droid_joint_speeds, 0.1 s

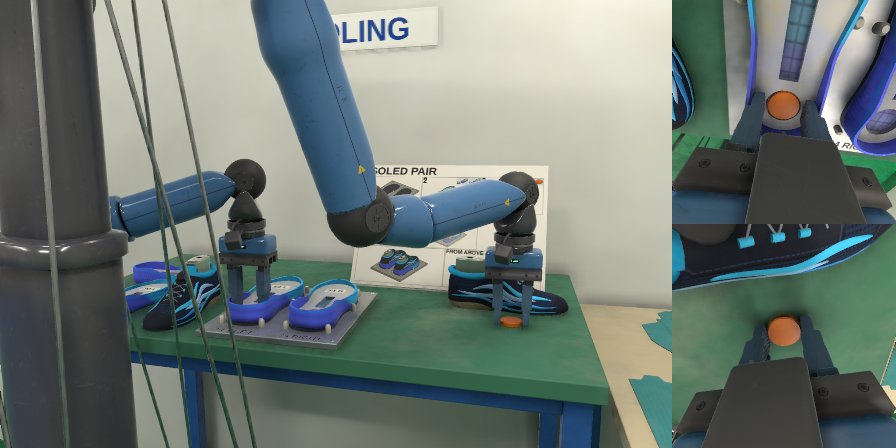R joints 32 13 85 0 -98 -43, 450 -446 866, 0 0 -100, 19 -98 0, 37. L joints -55 -10 117 0 -107 66, 246 -18 895, 0 0 -100, 19 -98 0, 42. Torso joints 763. Base. Camera -559 -637 1205, 87 47 -17, 47 -88 -2

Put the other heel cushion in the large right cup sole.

[0.00, 0.00, 0.00, 0.00, 0.00, 0.00, 0.62, 0.00, 0.00, 0.00, 0.00, 0.00, 0.00, 0.46, 0.000, 0.000, 0.000, 0.00]
